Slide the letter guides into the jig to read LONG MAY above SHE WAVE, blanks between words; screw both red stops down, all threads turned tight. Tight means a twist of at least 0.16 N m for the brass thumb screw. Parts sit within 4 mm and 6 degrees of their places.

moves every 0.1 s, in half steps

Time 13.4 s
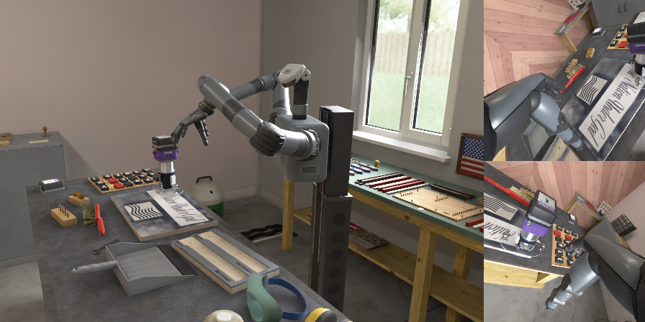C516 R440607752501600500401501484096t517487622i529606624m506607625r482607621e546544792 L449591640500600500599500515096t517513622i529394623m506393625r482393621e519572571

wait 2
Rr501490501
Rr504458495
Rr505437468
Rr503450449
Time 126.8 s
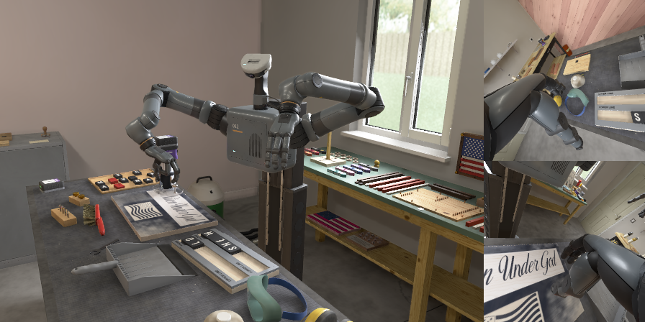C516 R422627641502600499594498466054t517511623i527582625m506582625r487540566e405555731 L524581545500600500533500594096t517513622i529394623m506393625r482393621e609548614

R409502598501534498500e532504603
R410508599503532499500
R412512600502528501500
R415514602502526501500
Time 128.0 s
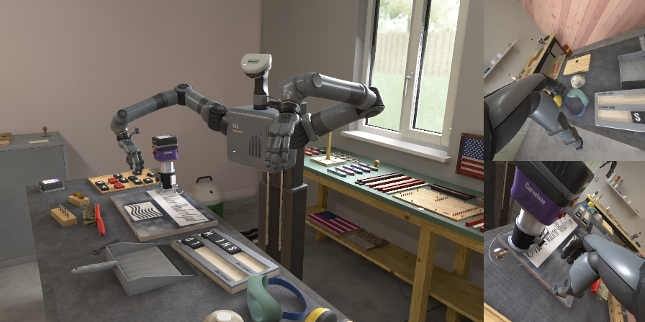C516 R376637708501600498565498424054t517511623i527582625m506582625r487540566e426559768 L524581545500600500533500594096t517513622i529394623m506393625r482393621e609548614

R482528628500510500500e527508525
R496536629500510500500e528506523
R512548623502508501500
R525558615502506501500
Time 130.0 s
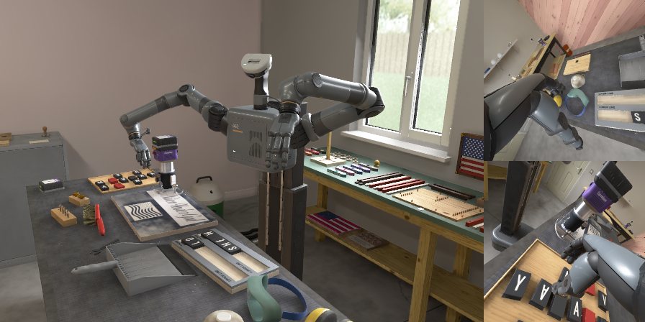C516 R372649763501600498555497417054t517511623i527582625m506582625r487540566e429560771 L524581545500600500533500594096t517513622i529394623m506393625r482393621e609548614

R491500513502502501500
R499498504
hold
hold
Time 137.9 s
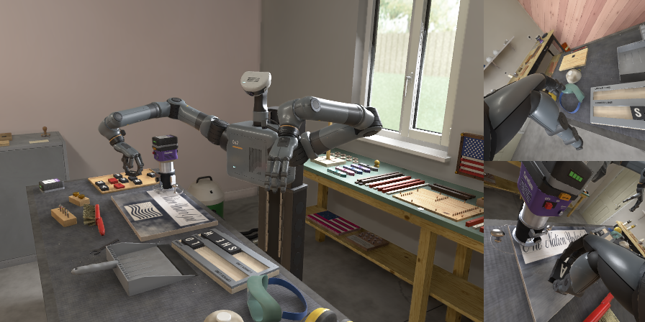C516 R379635690499600501592501461042t517517623i526575624m506576624r486543556e416574756 L524599545500600500533500594096t517513622i529394623m506393625r482393621e609565614

R588450414498498499500
R589448420
R593448425500498500500
R598446428
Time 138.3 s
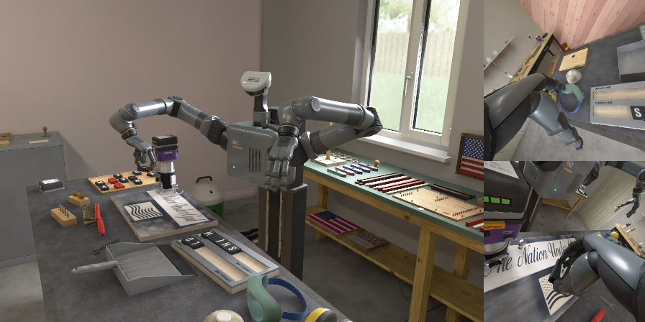C516 R398624673499600501593502462042t517517623i526575624m506576624r486543556e416572755 L524599545500600500533500594096t517513622i529394623m506393625r482393621e609565614

R600446432500498500500
R604446434498496499500e493476471
R605448436498494499500e491470463
R607452437500492500500e488470453
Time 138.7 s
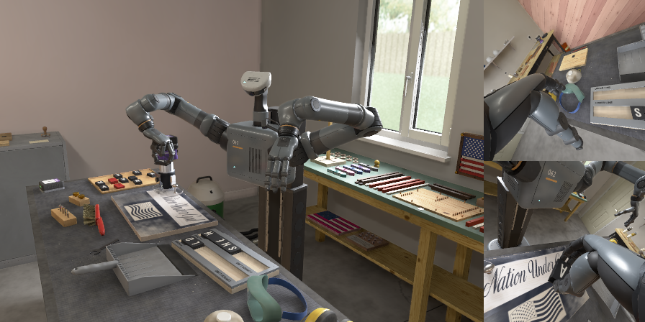C516 R420613658498600501594503465042t517517623i526575624m506576624r486543556e414567749 L524599545500600500533500594096t517513622i529394623m506393625r482393621e609565614

R607458437500488500500e487468443
R608462435498484499500e489464430
R610472432498480499500e490462414
R609484426498474499500e492464396
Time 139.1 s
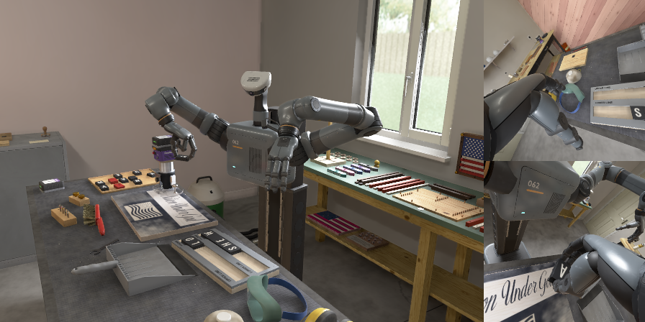C516 R444605645497600502597504476042t517517623i526575624m506576624r486543556e412559733 L524599546500600500533500594096t517513622i529394623m506393625r482393621e609565614

R600504418500466500500e493478373
R590526411500458500500e488514352
R570552405498450499500e490544342
R547574404497446498500e504552346
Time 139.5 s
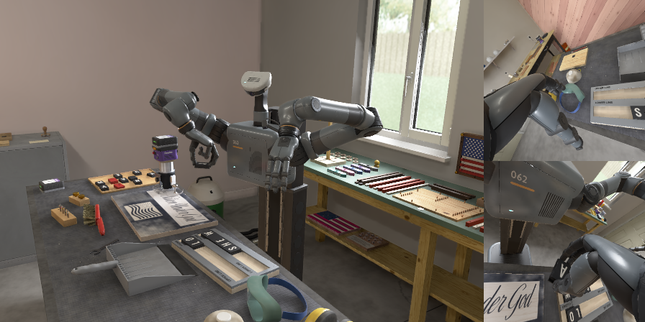C516 R463610627496600501600504506042t517517623i526575624m506576624r486543556e410560703 L525599545500600500533500594096t517513622i529394623m506393625r482393621e609565614

R525596408498444499500e519558359
R509614415497446501500e529566373
R493630423497450501500e531578391
R483640431497456501500e535582408
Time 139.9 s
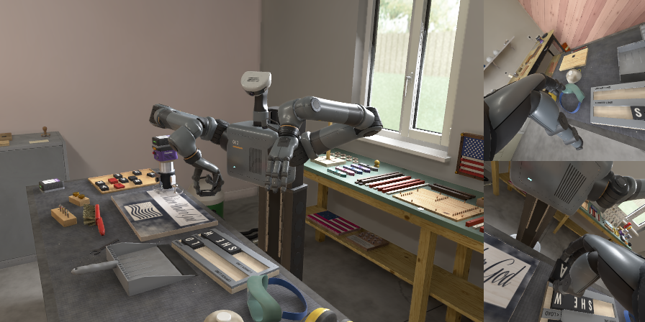C516 R467633609496600499590504544042t517517623i526575624m506576624r486543556e416574676 L525599545500600500533500594096t517513622i529394623m506393625r482393621e609565614

R481632446498466499500e533578428
R484614463498476499500t502514498e528564451
R489578481497486501500
R493546493497492501500
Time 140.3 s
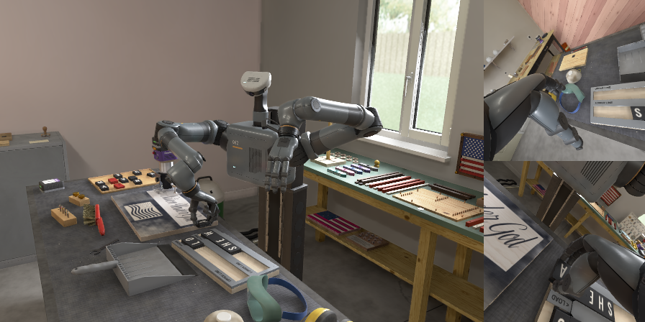C516 R464656600497600498580504560042t517517623i526575624m506576624r486543556e422587664 L524599545500600500533500594096t517513622i529394623m506393625r482393621e609565614

R495518497
hold
hold
hold
R500500500
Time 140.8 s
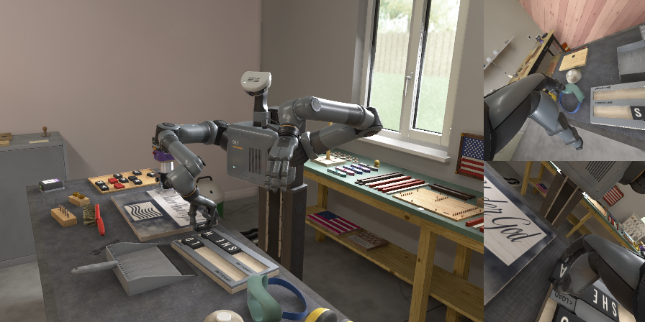C516 R464659600497600497579504561042t517517623i526575624m506576624r486543556e422589664 L524599545500600500533500594096t517513622i529394623m506393625r482393621e609565614

hold
hold
R501506498
R503512495501500503500
R505512496
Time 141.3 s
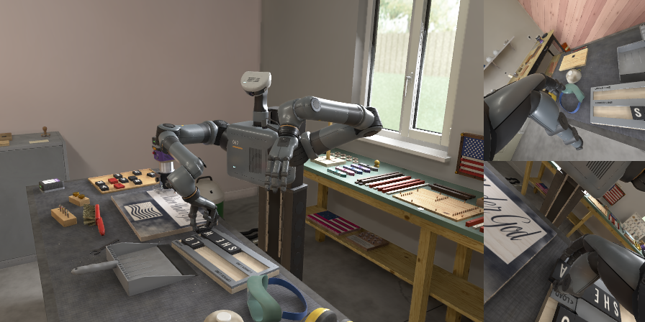C516 R464660599496600497579505561042t517517623i526575624m506576624r486543556e423590663 L524599545500600500533500594096t517513622i529394623m506393625r482393621e609565614

R505508496500500500500
R507504500
R509500501
R507500497504500493500
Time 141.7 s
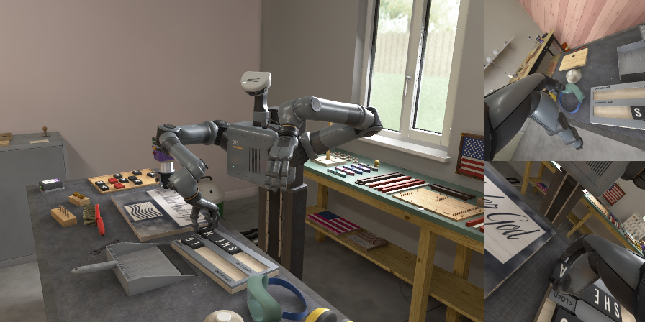C516 R466661599497600497579504561042t517516623i526575624m506575624r486543556e423590662 L524599545500600500533500594096t517513622i529394623m506393625r482393621e609565614

R503502492509500487500
R507504486
R512502482505500496500
R515500481
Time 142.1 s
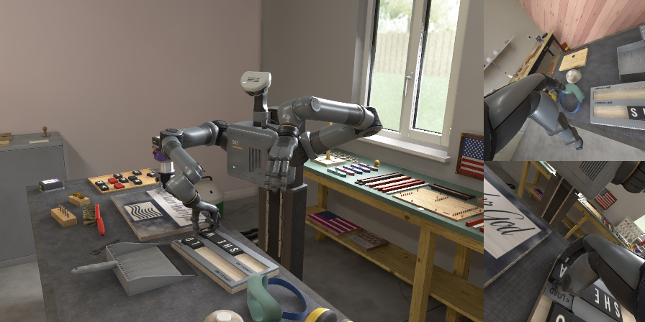C516 R467661596502600502579497561042t518516623i526575624m506575624r486543556e427594659 L524599545500600500533500594096t517513622i529394623m506393625r482393621e609565614

R515500481500500500500e524498482
R515500481
R514502483
R509502487
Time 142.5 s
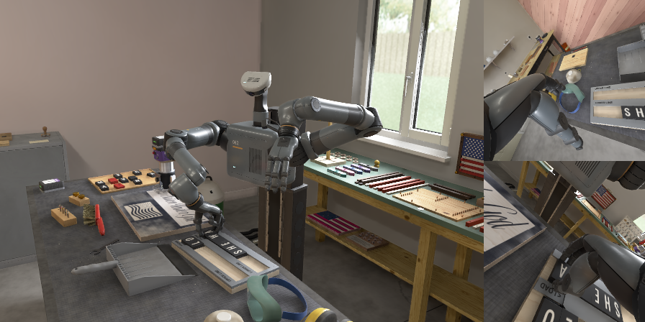C516 R470661592502600502579497561042t518516623i526575624m506575624r486543556e432594655 L524599545500600500533500594096t517513622i529394623m506393625r482393621e609565614

hold
R501502498
hold
hold
Rt500507499i500497500m500497499
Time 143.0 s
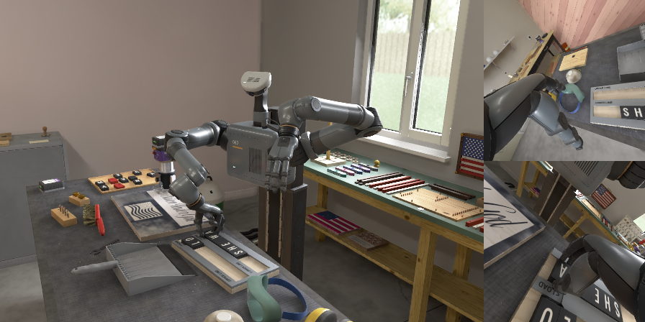C516 R471661591502600502579497561042t518516623i526575624m506575624r486543556e433594655 L524599546500600500533500594096t517513622i529394623m506393625r482393621e609565614

Rt499500500i500499500m500499500
Rt500499500i500501500m500501500
Rt500498500i500501500m500502500
Rt500498500i500502500m500502500
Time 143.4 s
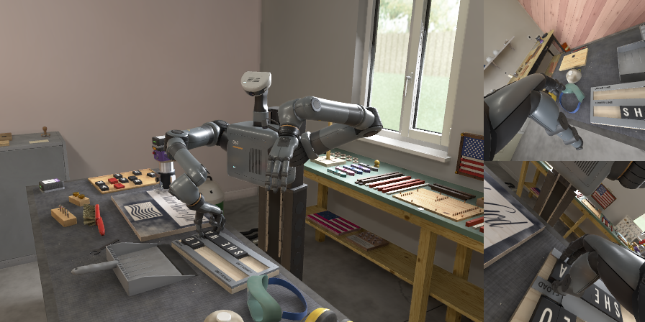C516 R471661591502600502579497561046t518515623i526577625m506577624r486543556e433594655 L524599545500600500533500594096t517513622i529394623m506393625r482393621e609565614

Rt500497500i500503500m500503500
Rt500495500i500504500m500504500
Rt500494500m500503500
hold
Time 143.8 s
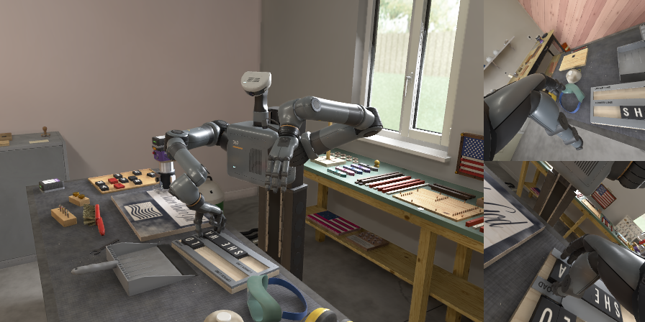C516 R471661591502600502579497561053t518512623i527581625m506581624r486543556e433594655 L524599545500600500533500594096t517513622i529394623m506393625r482393621e609565614

Rt500496500
R500498500
R500488500
R500476500t500501500r500499502
R500466500t500502500m500501500r500499505
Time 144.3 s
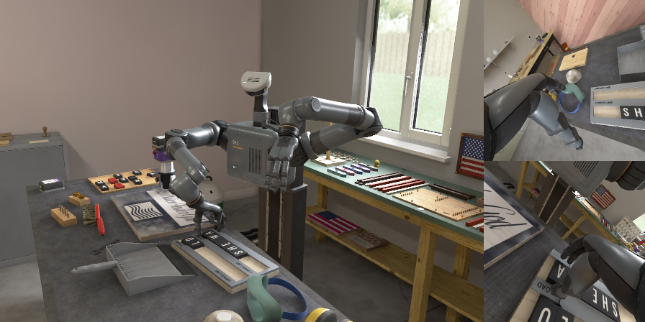C516 R471659591502600502579497561056t518508623i527581625m506581624r486543557e432593655 L524599545500600500533500594096t517513622i529394623m506393625r482393621e609565614

R500464500t499503500r500499505
R499470502i500501500r500499505
R499480502r500499505
Rr500499505
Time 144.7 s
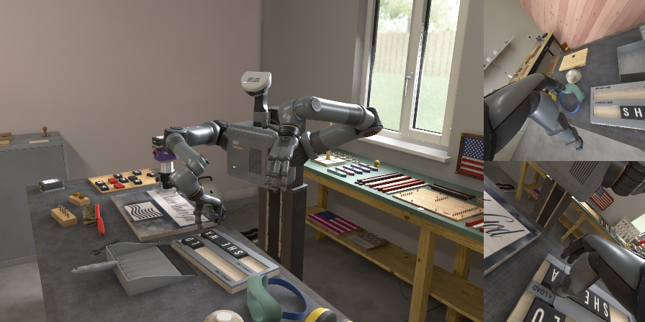C516 R471653591502600502579497561054t517511623i527582625m506582624r487541563e432591656 L524599545500600500533500594096t517513622i529394623m506393625r482393621e609565614

hold
hold
R500496500e503488499 L500494500e500494500
R500482500e503476499 L500482500e500480500
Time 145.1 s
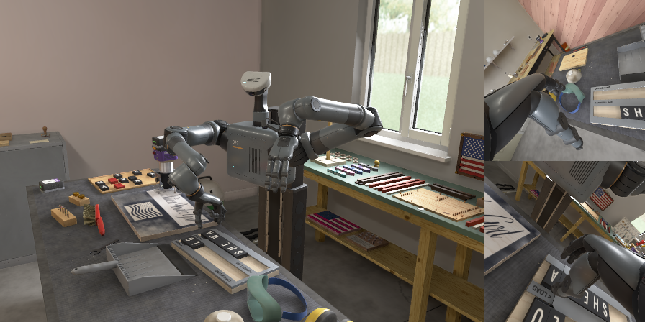C516 R471652591502600502579497561054t517511623i527582625m506582624r487540567e432590656 L524598545500600500533500594096t517513622i529394623m506393625r482393621e609565614

R500468500e500466500 L500468500e500468500
R500466500e500464500 L501464503e500464500
R500472500e500470500 L501472503e500470500
L500488500
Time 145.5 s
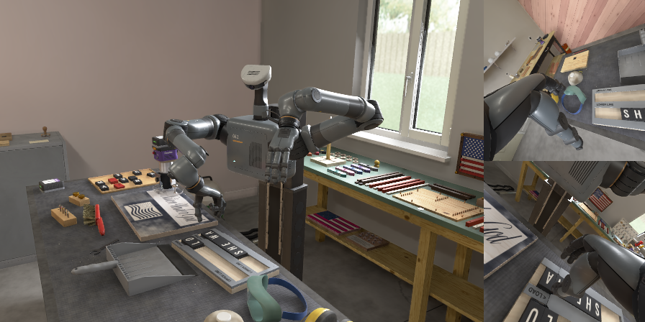C516 R471646591502600502579497561054t517511623i527582625m506582624r487540567e432583655 L524592546500600500533500594096t517513622i529394623m506393625r482393621e609558614

hold
hold
hold
hold
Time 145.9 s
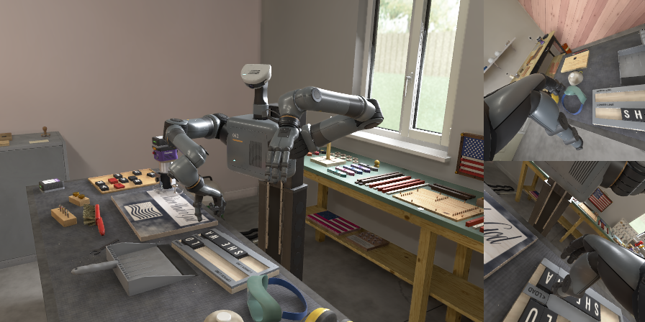C516 R471646591502600502579497561054t517511623i527582625m506582624r487540567e432583655 L524592545500600500533500594096t517513622i529394623m506393625r482393621e609558614

R501498503 B500500502
B498500512
B495500530
R503500499 L504500501 B492500549
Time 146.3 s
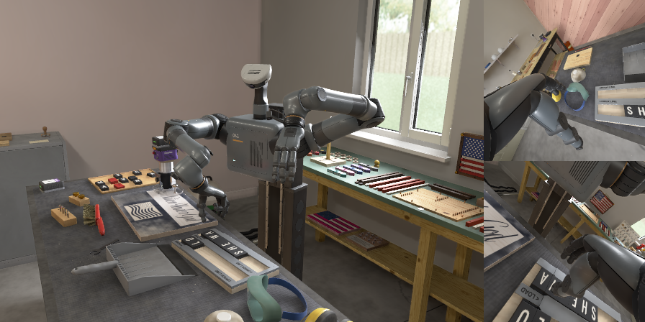C516 R476646589503600502576496565054t517511623i527582625m506582624r487540567e434583653 L532592546501600500528500596096t517513622i529394623m506393625r482393621e613558617

L511498502 B491499559
R509498501 B491499557
B492500545
B495500526
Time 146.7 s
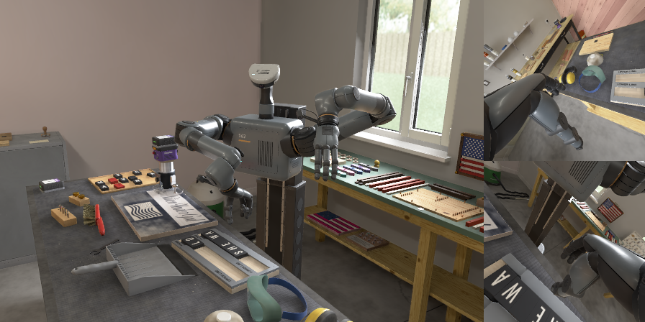C516 R497645586501600503565497576054t517511623i527582625m506582624r487540567e445583641 L560592552500600500513500599096t517513622i529394623m506393625r482393621e626558635

R490500501
L489500498
R494502498
hold
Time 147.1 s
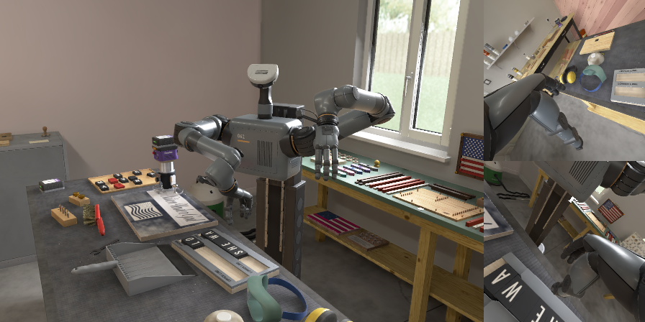C516 R496646586502600503565497576054t517511623i527582625m506582624r487540567e445583640 L558592552500600500513500599096t517513622i529394623m506393625r482393621e627558637

hold
hold
hold
hold
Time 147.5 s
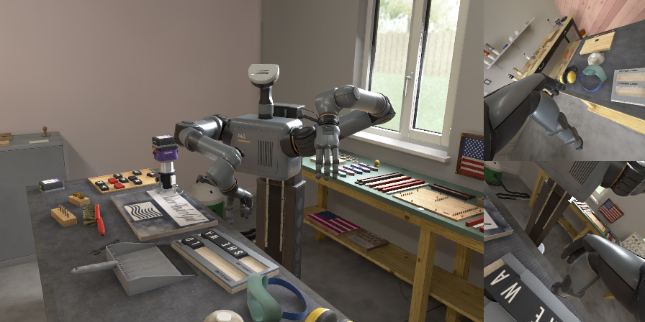C516 R496645586502600503565497576054t517511623i527582625m506582624r487540567e445583641 L559592552500600500513500599096t517513622i529394623m506393625r482393621e627558637

hold
hold
R499490502
R492476504
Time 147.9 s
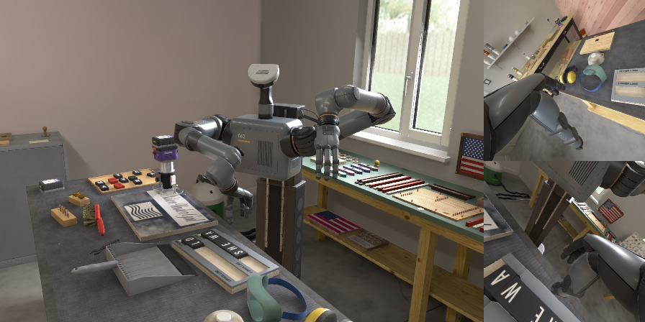C516 R496644586502600503565497576054t517511623i527582625m506582624r487540567e445583641 L559592552500600500513500599096t517513622i529394623m506393625r482393621e627558637

R478452512500504500500
R464428522500506500500e455460528
R446408534500510500500e440444544
R434394545498516499500e426444557
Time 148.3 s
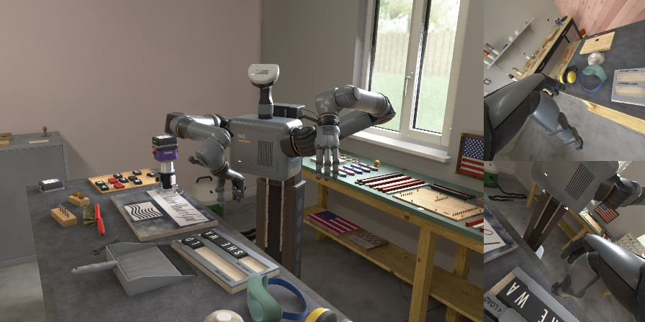C516 R487628591502600502569498572054t517511623i527582625m506582624r487540567e436574646 L559592552500600500513500599096t517513622i529394623m506393625r482393621e627558637

R426392554501522498500e422446573
R421394558501526498500e427448581
R417402563500530500500e430456591
R415408566502534501500e437458602
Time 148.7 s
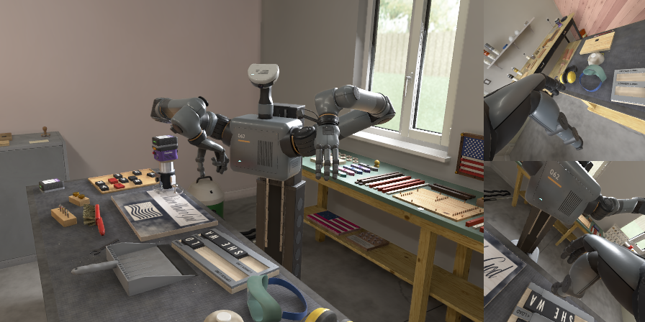C516 R472608602502600501580498559054t517511623i527582625m506582624r487540567e420563664 L559592552500600500513500599096t517513622i529394623m506393625r482393621e627558637

R412418571503540499500e443466611
R406424577503544499500e451472621
R401434581503544499500e460482625
R395444582503546499500e470490629
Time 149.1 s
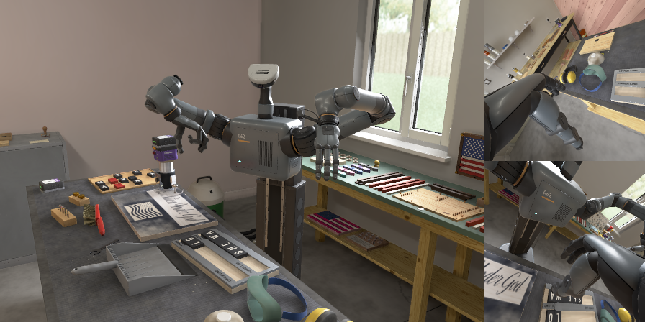C516 R453592617503600500595497532054t517511623i527582625m506582624r487540567e409557689 L559592552500600500513500599096t517513622i529394623m506393625r482393621e627558637

R394456583500548500500e480500628
R391466584502548501500e491506626
R390478586502546501500e500512615
R390488586502544501500e509516609
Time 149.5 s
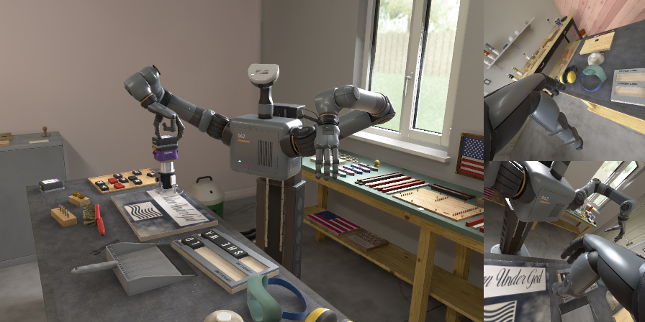C516 R429584635502600499600498497054t517511623i527582625m506582624r487540567e406558717 L559591552500600500513500599096t517513622i529394623m506393625r482393621e627558637

R390502586502542501500
R389510587502540501500
R394520588500536500500
R395530589500534500500
